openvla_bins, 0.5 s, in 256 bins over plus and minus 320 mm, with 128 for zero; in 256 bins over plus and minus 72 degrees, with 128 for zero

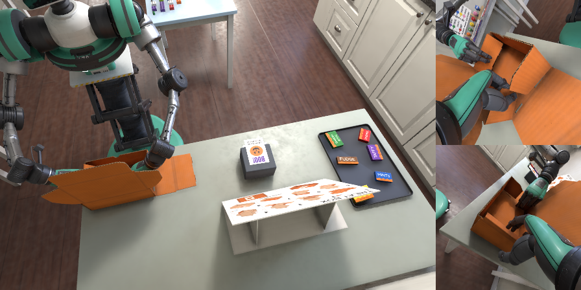R -503 158 941, 6 58 81, 97 -22 8, 60, tips 15 16 124, 24 90 125, 6 92 125, -10 40 66, -21 39 60. L -285 149 971, 2 75 66, 100 1 -5, 0, tips 26 -44 122, 23 -55 125, 6 -44 120, -10 -43 55, -22 -42 51. Base. Camera 927, -4 -52 -86

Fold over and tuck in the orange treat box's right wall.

128 128 129 128 128 128 142 128 130 128 128 128 128 128 128 128 128 128 128 128 128 128 128 128 128 128 128 128 0 128 128 128 128 128 128 128 128 128 128 128 128 128 128 128 128 128 128
